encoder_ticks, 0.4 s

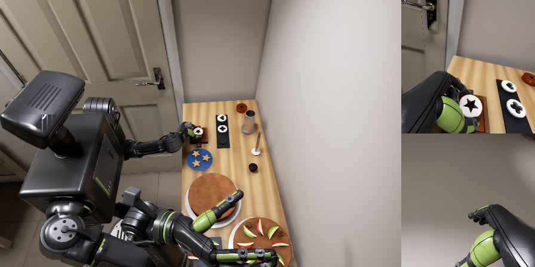R joints 58 14 -3 134 -11 -89 94, 486 -278 571, 94 30 17, 27 -94 20, 96, tips 15 -12 123, 21 106 124, 4 106 125, -13 107 122, -28 104 102. L joints -8 9 -10 127 -50 -99 124, 380 349 47, 69 28 -67, 38 -93 0, 27, tips 14 -18 124, 15 -76 125, 6 -45 64, -10 -42 58, -22 -41 52. Torso joints 464. Base. Camera 416 -413 992, -2 62 -78, 100 -3 -5
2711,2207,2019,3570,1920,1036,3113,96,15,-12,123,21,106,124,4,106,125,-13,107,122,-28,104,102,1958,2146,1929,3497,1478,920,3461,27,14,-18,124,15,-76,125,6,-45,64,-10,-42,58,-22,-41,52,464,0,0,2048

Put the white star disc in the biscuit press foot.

2711,2206,2018,3569,1920,1037,3113,96,15,-12,123,21,106,124,4,106,125,-13,107,122,-28,104,102,1960,2147,1931,3497,1480,920,3460,31,14,-15,124,15,-80,125,6,-44,65,-11,-42,57,-22,-41,52,464,0,0,2048
